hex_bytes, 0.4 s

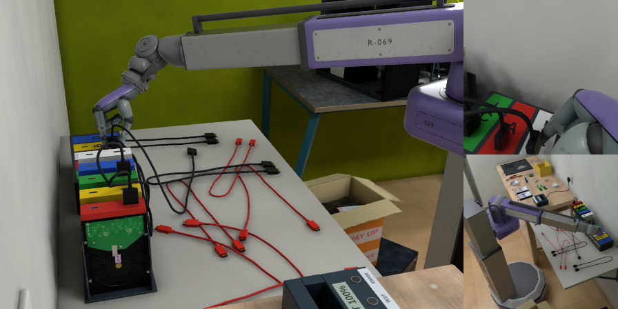R -258 499 1104, 12 89 -45, -95 -2 -30, 1, tips 16 34 121, 15 68 123, 7 32 69, -8 29 64, -17 31 56. Base. Camera 604, 1 43 90, 100 -2 0

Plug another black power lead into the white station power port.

800800800800800800FFF800800800800800800800800800800800800800800800800800800
